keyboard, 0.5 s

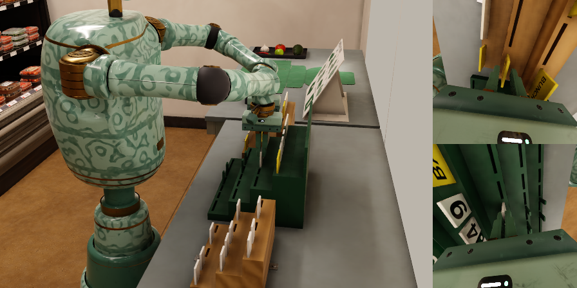R 124 624 1393, 0 100 0, -98 0 20, 4. L 157 674 1706, 0 100 1, 98 0 -21, 23. Base. Camera 778, -1 39 92, 100 1 0

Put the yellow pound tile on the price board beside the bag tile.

R> f5 x4 L> r1 x23
